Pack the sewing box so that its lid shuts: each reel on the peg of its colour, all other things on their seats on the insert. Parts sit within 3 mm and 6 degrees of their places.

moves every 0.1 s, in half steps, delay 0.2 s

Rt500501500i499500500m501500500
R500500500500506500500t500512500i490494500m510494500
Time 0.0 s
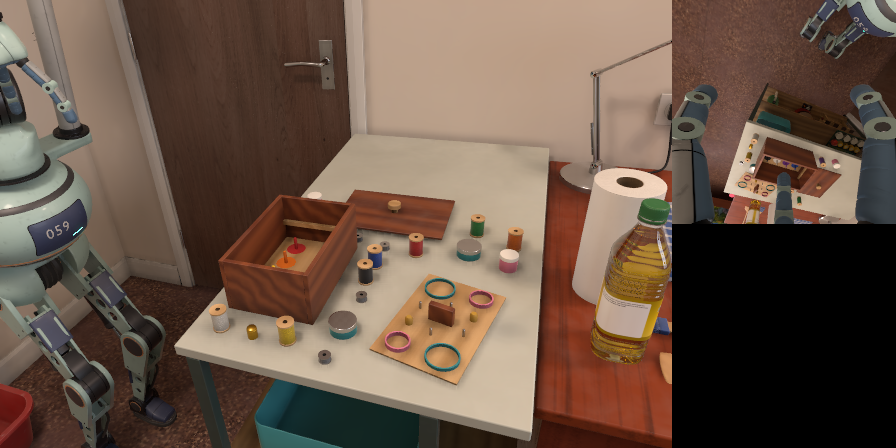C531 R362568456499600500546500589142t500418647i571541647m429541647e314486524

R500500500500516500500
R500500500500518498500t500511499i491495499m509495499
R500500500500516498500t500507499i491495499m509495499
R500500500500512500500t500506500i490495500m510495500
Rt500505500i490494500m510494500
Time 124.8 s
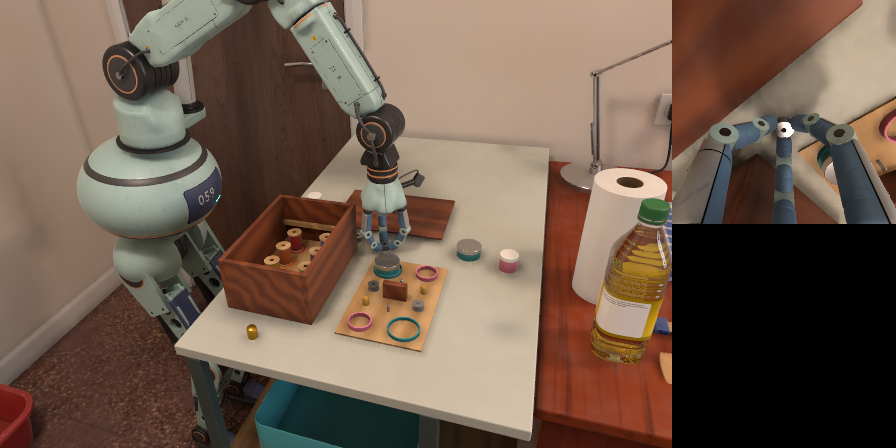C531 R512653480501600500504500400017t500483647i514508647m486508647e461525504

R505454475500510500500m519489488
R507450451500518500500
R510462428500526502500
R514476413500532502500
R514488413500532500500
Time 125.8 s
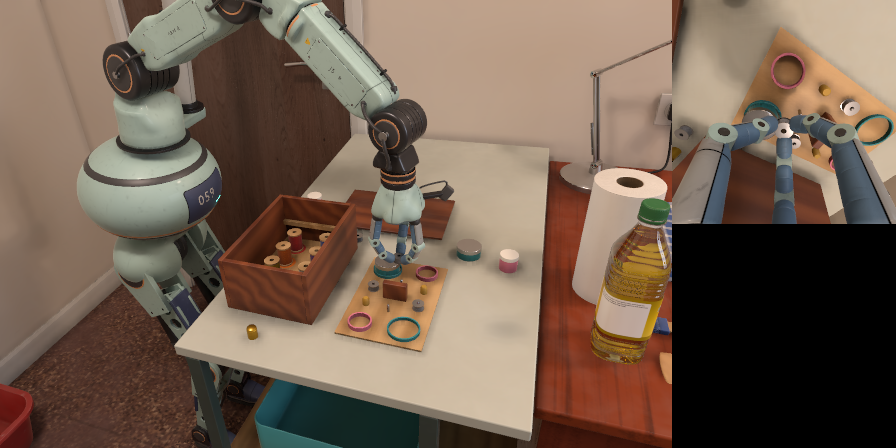C531 R517642450500600501466500406015t500484646i513507646m487508646e458531492

hold
hold
R498498502498500500500
hold
R500500500
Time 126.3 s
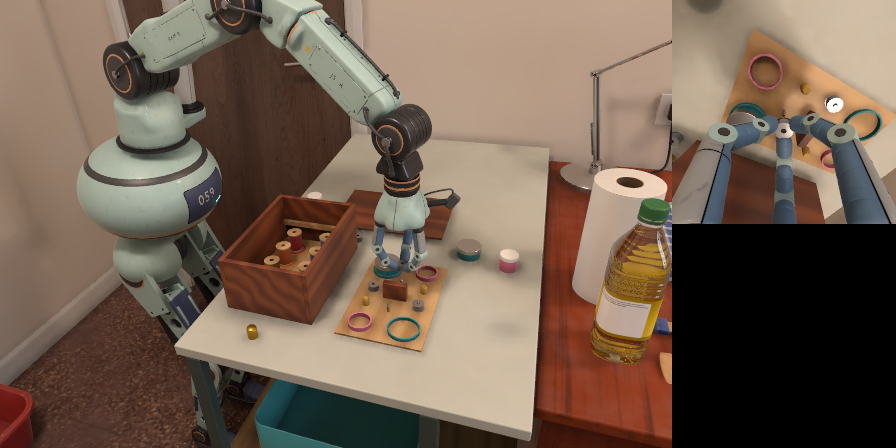C531 R517642446500600501462500408015t500484646i513507646m487508646e458535489

hold
hold
Ri480490488m518488488
R502502500
hold
R500500500
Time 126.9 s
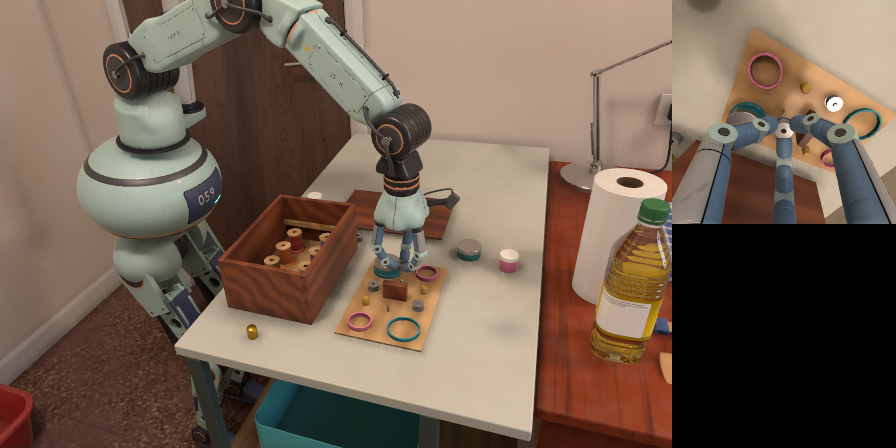C531 R517642446500600500462500408015t500484646i513507646m487508646e458534489

hold
hold
R498520500
R496538501500500498500
R498540500
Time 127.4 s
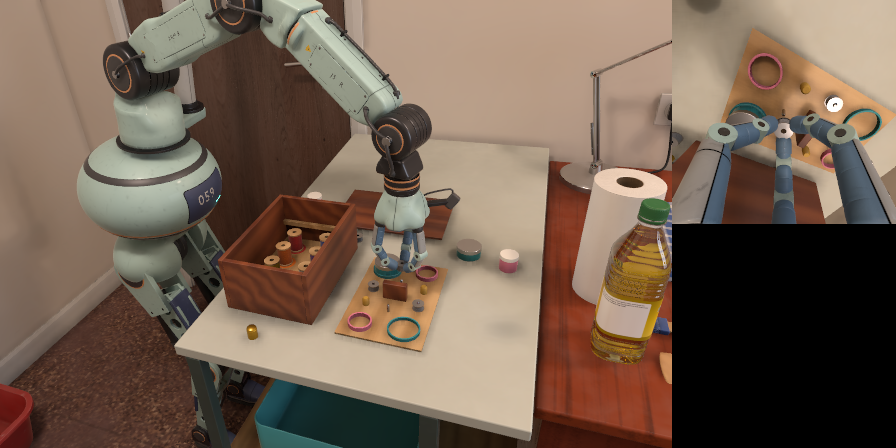C531 R517642446500600500462500408015t500484646i513508646m487507646e458534489

R500532500
R500518500
hold
hold
R500500500t500508496i490495495m510494495
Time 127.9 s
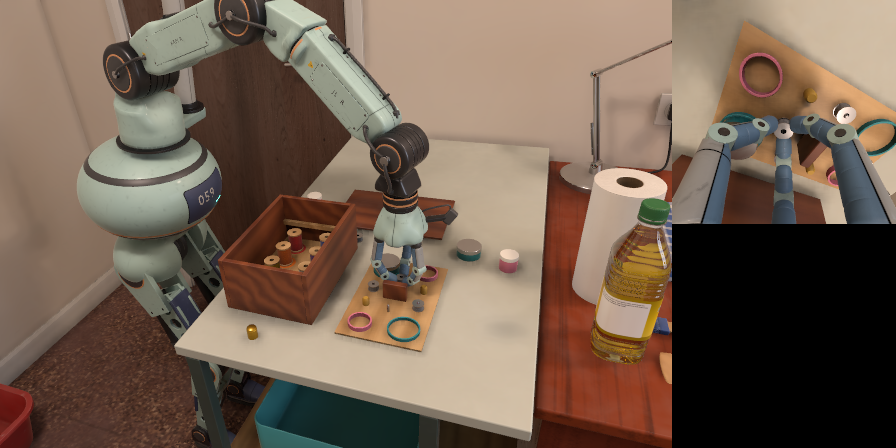C531 R517650446500600500462500408015t500484646i513508646m487507646e459539488

R500498500t500501500i499500500m501500500
Rt500498500i502501500m498501500
R500496500t500499500i501500500m500500499
R500488500m500500499
R500478500t500502499i497498499m503498499
R500480500t500508496i489494494m510494495
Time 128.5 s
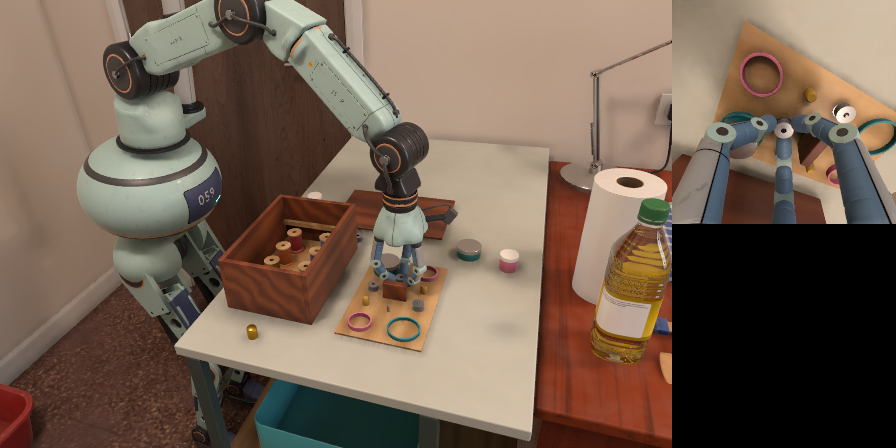C531 R517650446500600500462500408019t500482646i515509646m485508647e459538488

R500490500t500514494i483490490m517490491
Rt500502502i499499502m501500502
Ri503502504m497502504
R500502500t500499503i503503504
R500506500t500504498i495498497m506497497
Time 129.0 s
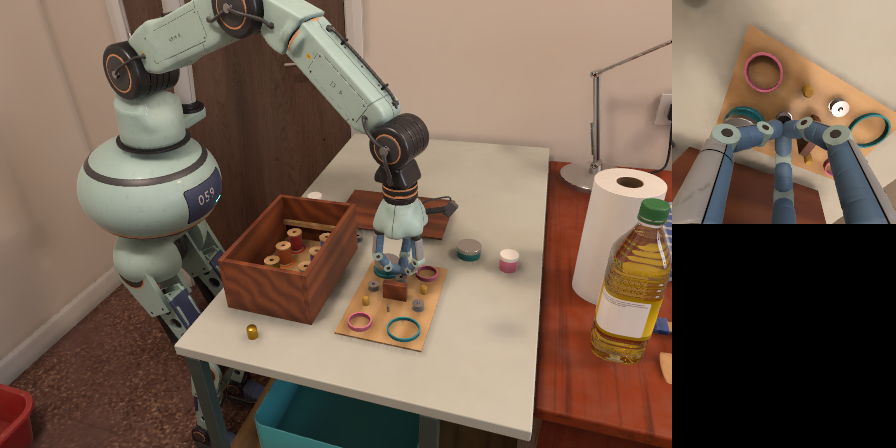C531 R517646446500600500462500408000t500490643i507503642m494503643e459536489

R500514500t500501499i501501500m500501500
R500520500t500500501i501500501m499501501
R500522500t500499501
R500522500t500499502i502501502
R500516500t500498501m497501502
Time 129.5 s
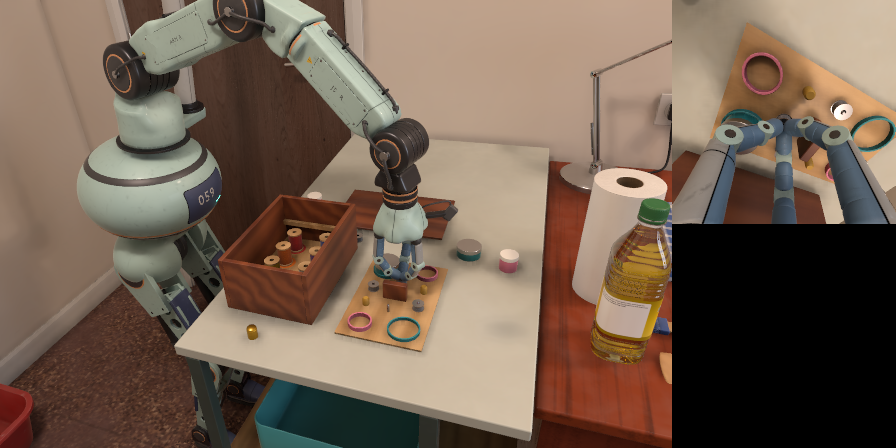C531 R517649446501600500462500408003t500490645i508505645m493504645e459538489

Ri502501502m497501502
Rt500497502i502501502m497501502
Rt500497502
Rt500497502i503502502m496502502
R500512502t500493502i506504502m493504502
R500496500t500492502i507504502m492504502
R500478502t500502502i499499502m501499502
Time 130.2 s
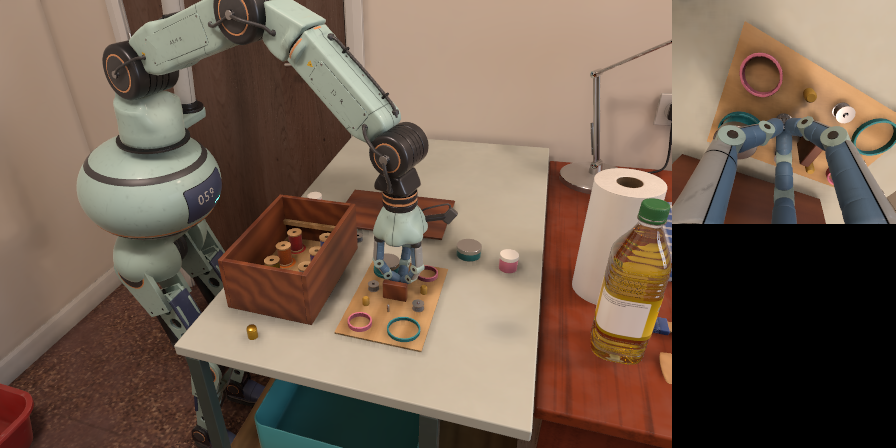C531 R517650446501600500462500408003t500491646i508505646m492505646e459539488

R496456513496502503500t500506499i496498500m504498500
R488442530493504505500t500508499i494496499
R477442554485508510500t500506499i494496499m507496499
R470446571480510515500t500507497i491495495m508495495
R467452583478512517500t500513493i484490489m516491490
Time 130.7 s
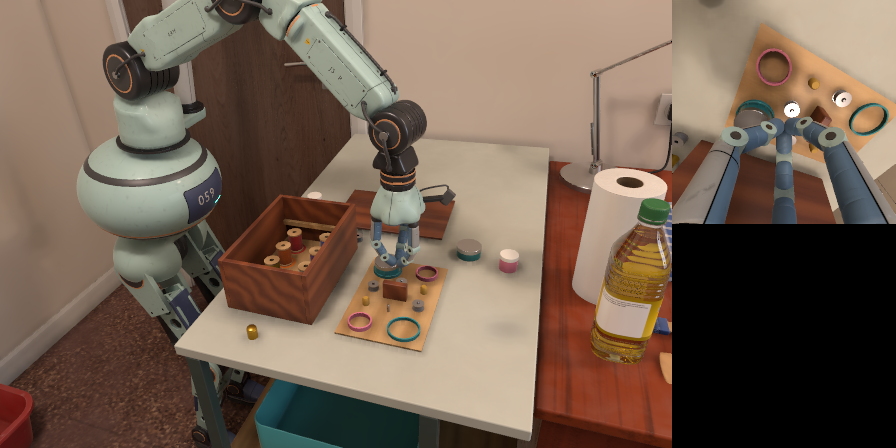C531 R515640451498600496460495409002t500492647i508504647m492505647e458531492

R464456588476512518500t500519489i477487483m522487484
R464460586476512516500t500512494i485491491m514492491
R464460586474512516500t500505498i494497497m505497497
R462468588474514516500t500503498i495497497m504498498
R464480588474512516500i495497497
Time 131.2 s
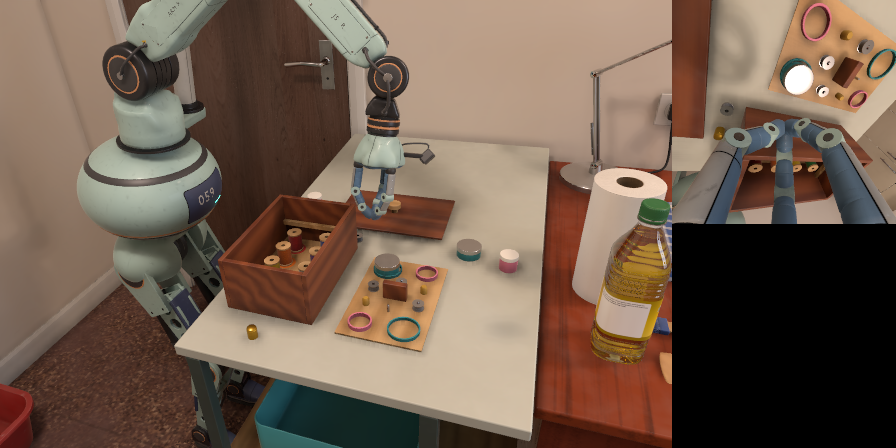C531 R505628472483595475452470417000t500494647i506504647m494504647e455513510

R471514567480510513500i495497497
R480550543487506508500
R491572520495504505500
R497576507
R498566500
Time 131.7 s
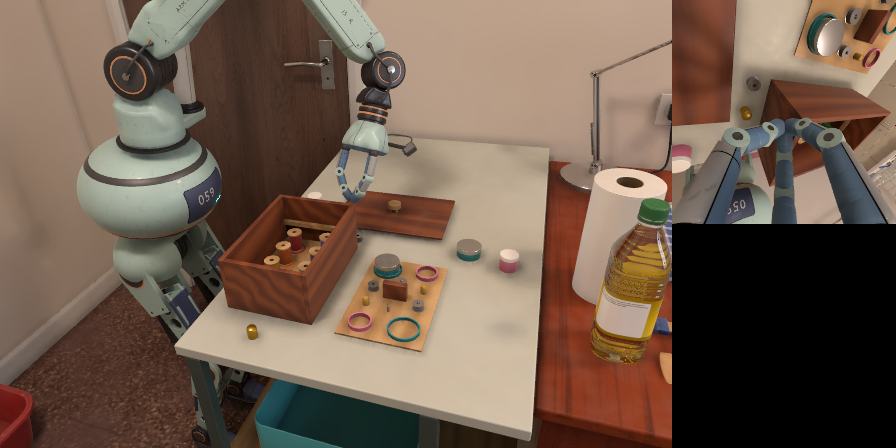C531 R497631489471587459450450429000t500493647i506504647m493504647e458511524

R500548500
R500524500
hold
Rt500504498
hold
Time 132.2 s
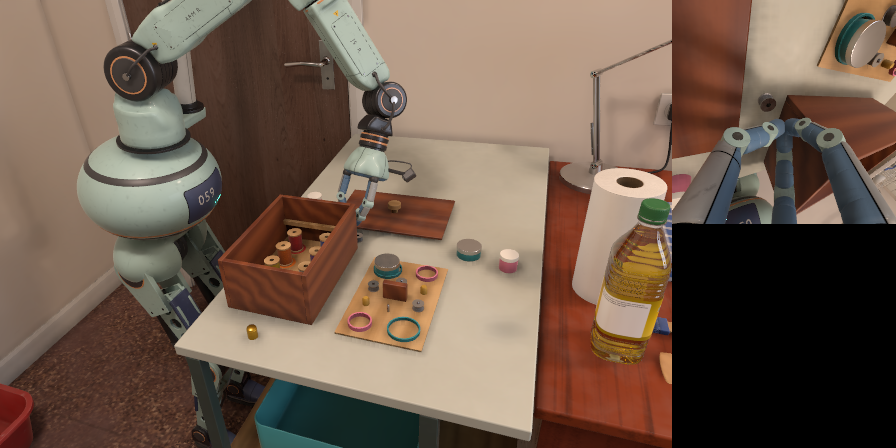C531 R497644489470587459450450430000t500493647i506504647m493504647e465521523

R500502500
R504520497
R505536495i495498497
R503538495
R502528498500498498500
hold
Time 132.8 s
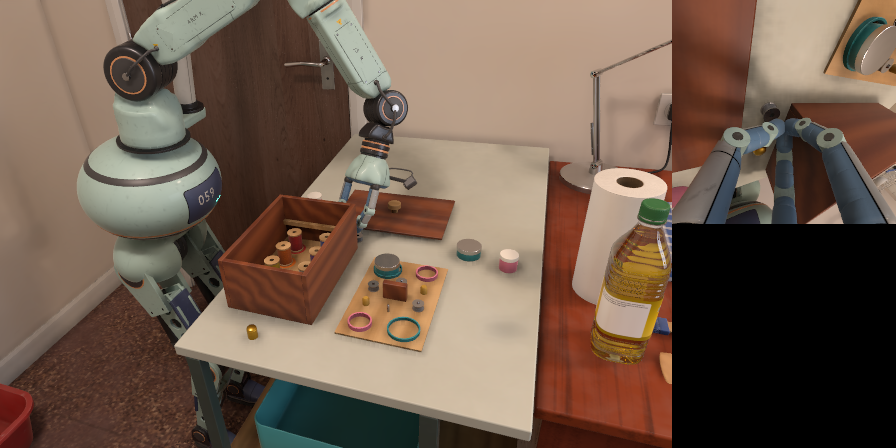C531 R498648489470587460450450429000t500493647i506504647m493504647e466524522

R502506500
R511504494t500502499
R523504489t500501499
R526504486
R528504484
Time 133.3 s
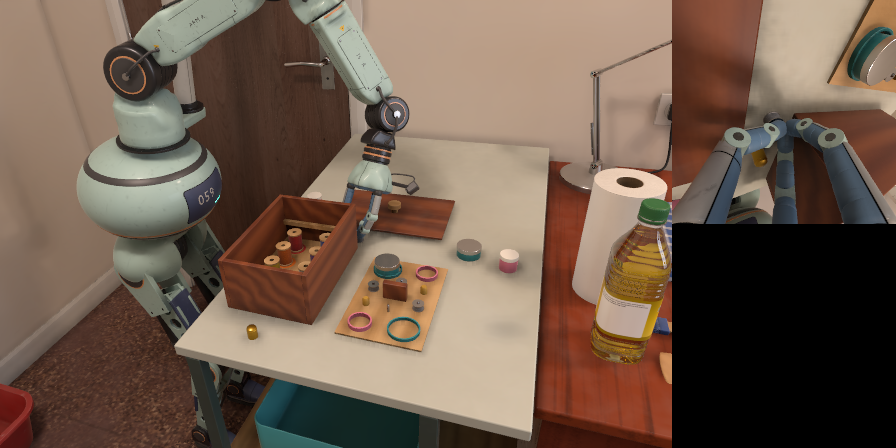C531 R500651488471587459450450429000t500495646i506506647m494506647e468526522

R528504484
R528504486t500506496i489493492m511493492
R528504486t500512493i482489487m518489487
R528504486t500512492i482489486m518489486
R528500486t500507496i489494493m510494493
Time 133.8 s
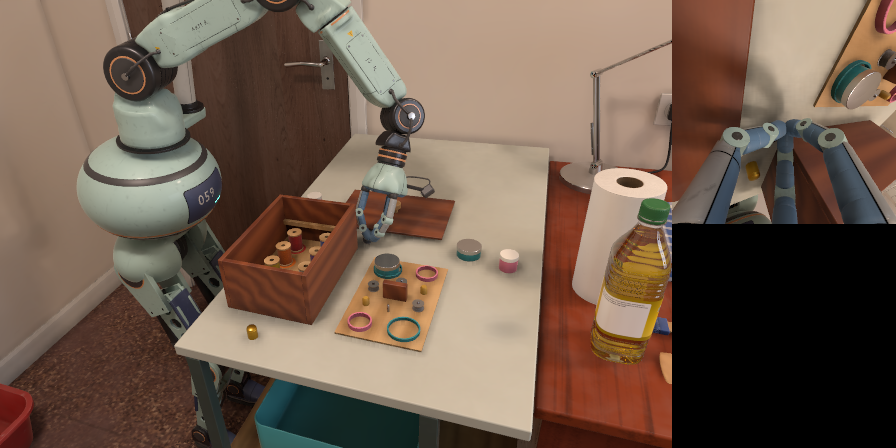C531 R507651484471587459450450429000t500495645i506505647m494505647e470531520

R522496487t500501499i497498498m502498498
R515488492t500500499
R506480497t500501499i497498498
R500484500
hold
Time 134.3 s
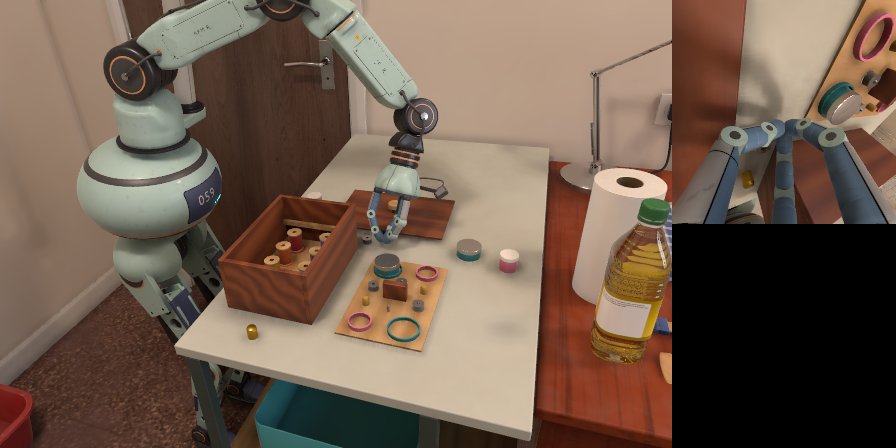C531 R513650481471587459450450429000t500493645i506504646m493504646e471535519

Rt500499501i500500501m500500501
Rm501500501
R500498500i499500501
R500486502507504493500i500501500m501500500
R498476502514508486500t500501498i497499497m503499497
R496480501520510481500t500496499i502502498m498502498
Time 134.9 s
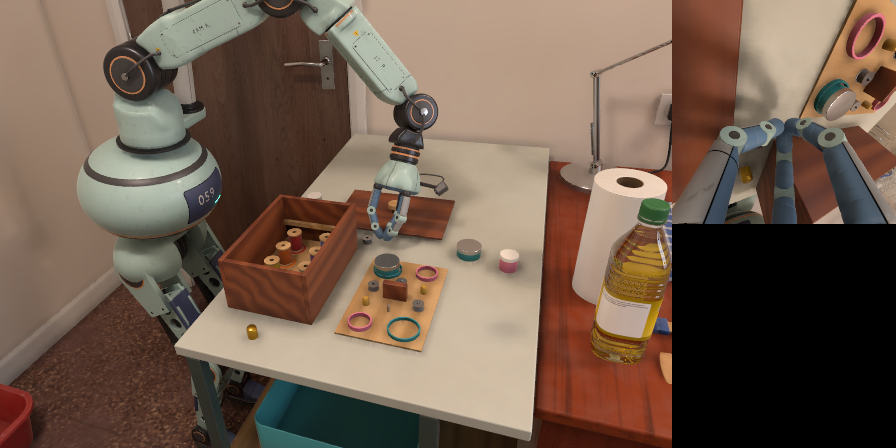C531 R513648481472587460450451429002t500491647i507505648m493505647e471533519

R496492501523512479500t500488500i510507500m490507500
R498500500525514476500t500482501i516510501m484510501
R496504501527516476500
R496504501527514478500
R496504501525512480500m496501500
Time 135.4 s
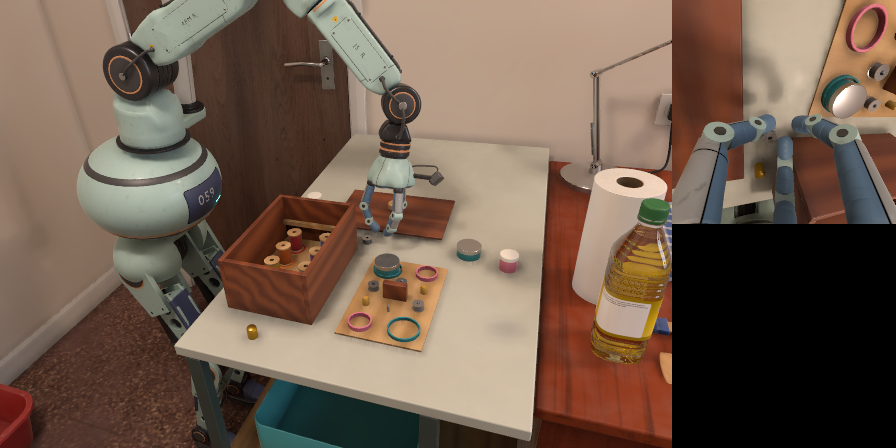C531 R512645482484596478436473428020t500481646i514510647m486510646e464524514

R496504501520510485500i501500500
R498504498513508490500
R500502500507504495500
R500500500t500501500
Ri500499499m501499500
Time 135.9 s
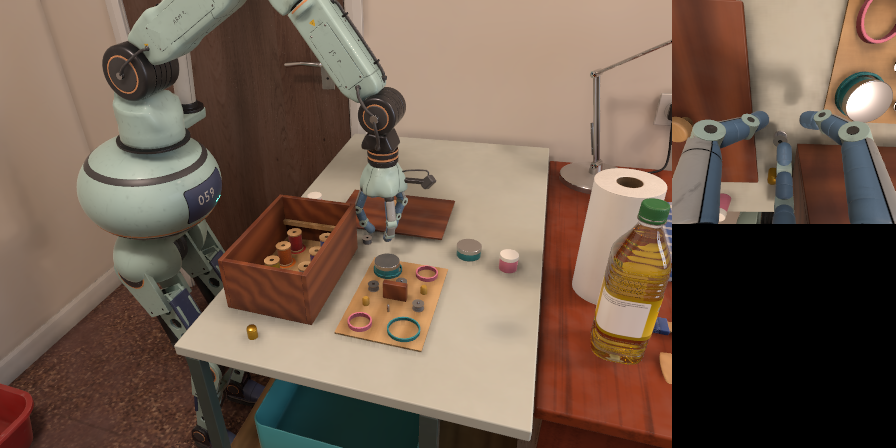C531 R512647483499600499426499433038t500473646i523514647m477514647e460520507

hold
R500496500
R500468500
R498436502
R491412505498494502500
R481416511495488505500
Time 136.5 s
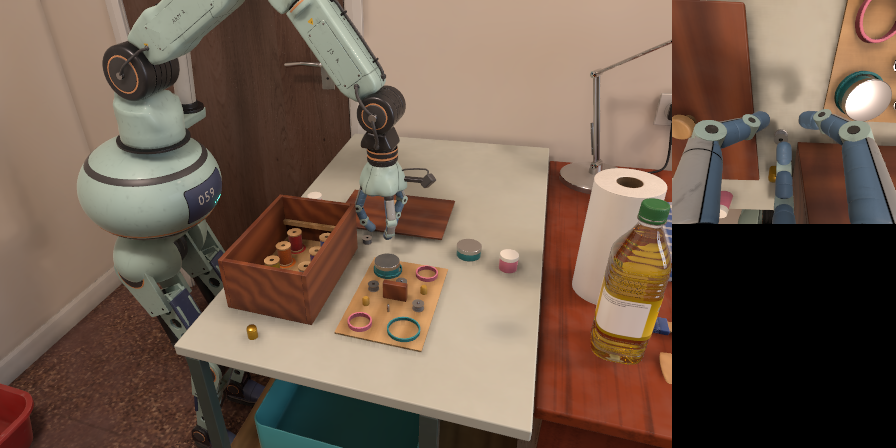C531 R512644483500600500426500433036t500474646i523513646m478513647e458519507

R470462516491482507500
R462518519489478510500
R472558514493482507500
R487574508497490505500
R492568503
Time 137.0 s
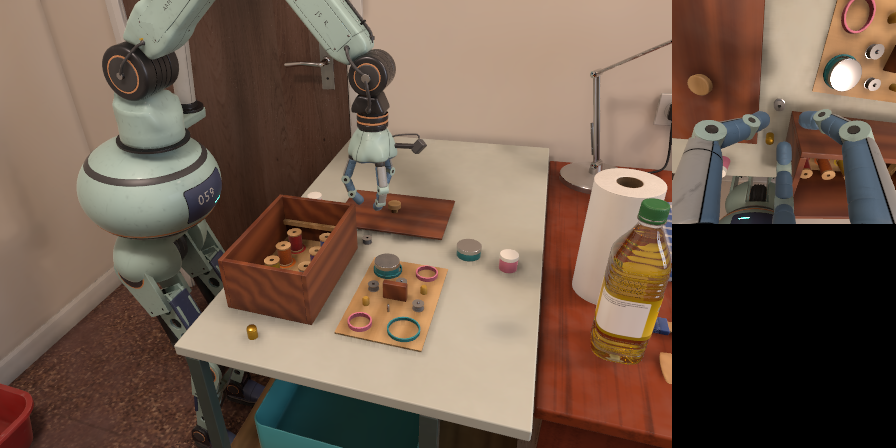C531 R506630485496600495434494425036t500474646i523513646m478513647e452508513

R496548501
R498526500
hold
hold
hold
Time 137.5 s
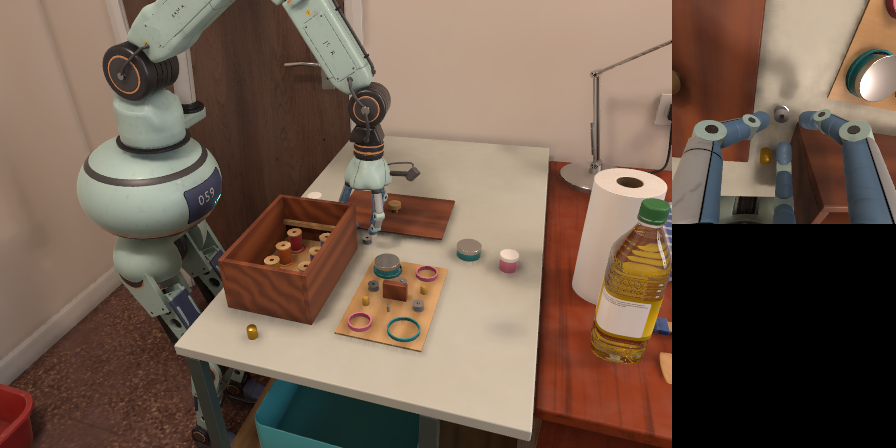C531 R503646487494599492439490421036t500474646i523513646m478513647e458516511

R500518500
R500534500t500504500i497498500m505497500
R500536500
R500526500498498500500t500504500i497498500
R500516500t500504500i496498500m505497499
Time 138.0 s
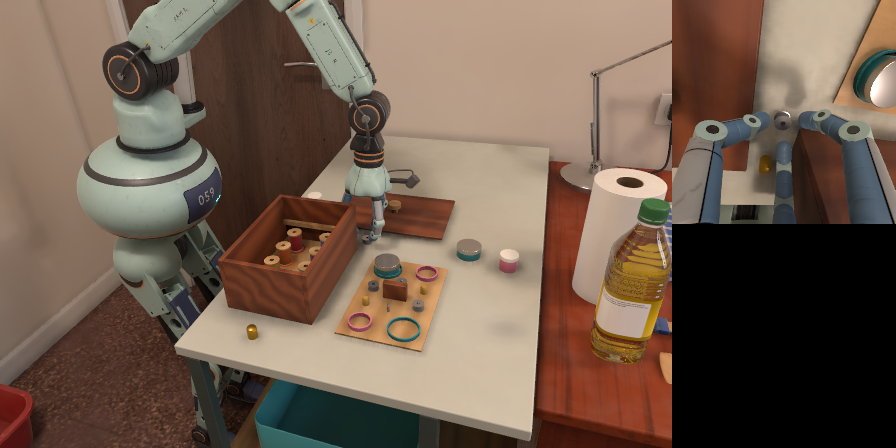C531 R503651487494599492439490421033t500476646i522513646m480512647e459518511

R500506502500500500500t500504500i497498500m505497499
Rt500504500i496498500m504498500
Rt500504500i496498500m504498500
Rt500504500i496498500m503498500
Rt500500501i499499500m502499500
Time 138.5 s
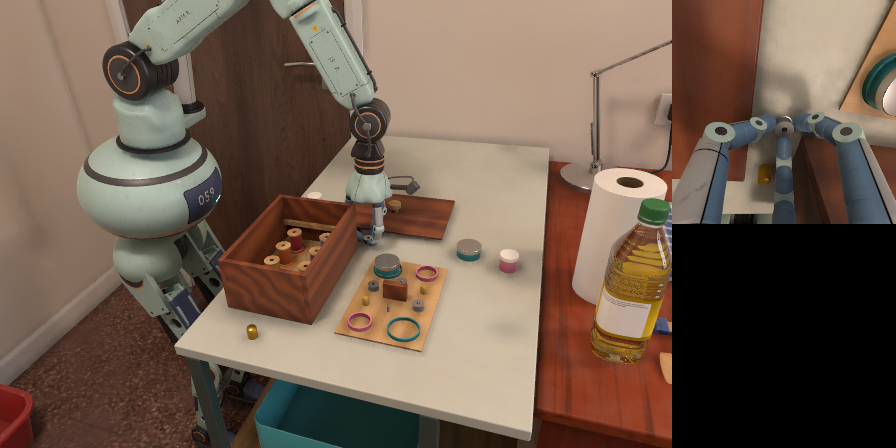C531 R503654487494599491440489421021t500482646i517510646m486508646e461521510

R500496500t500505497i493496496m507496496
R500470500t500511494i486491492m515492491
R500440500t500516491i481488488m520489487
R502414500m519489488
R502400498
